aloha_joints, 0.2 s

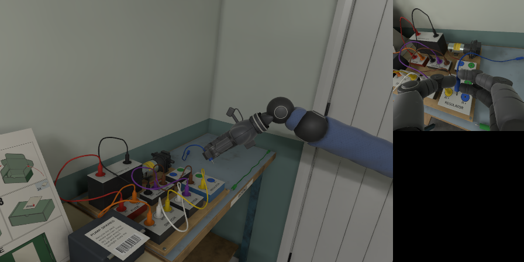R joints 0 -1 -3 111 9 -62 96, 807 -224 956, 75 -3 -66, -17 -97 -15, 3, tips 0 -16 158, 15 7 160, -15 12 160. Torso joints 933. Base. Camera 742 553 1304, 13 -94 -33, -98 -16 8
[0.008, -0.010, -0.054, 1.940, 0.162, -1.089, 1.680, 0.02, 0.000, -0.016, 0.158, 0.015, 0.007, 0.160, -0.015, 0.012, 0.160, 0.933, 0.000, 0.000, 0.000]

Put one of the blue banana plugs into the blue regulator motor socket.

[-0.060, 0.014, -0.032, 1.892, 0.031, -0.854, 1.657, 0.00, 0.000, -0.009, 0.154, 0.015, 0.001, 0.157, -0.015, 0.007, 0.157, 0.933, 0.000, 0.000, 0.000]
